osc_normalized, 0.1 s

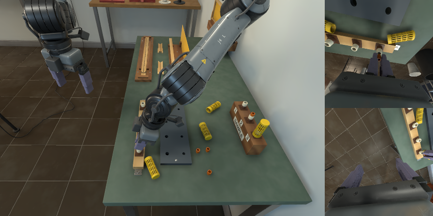R 391 36 221, 0 0 -100, 0 100 0, 94. L 446 276 79, 11 -32 -94, 94 33 0, 12. Base. Camera 732 436 576, -67 -20 -71, -31 95 3

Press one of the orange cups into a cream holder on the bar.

[0.000, 0.000, 0.000, 0.000, 0.000, 0.000, -1.00, 0.000, -0.001, -0.020, 0.000, 0.000, 0.000, 1.00, 0.000, 0.000, 0.000]
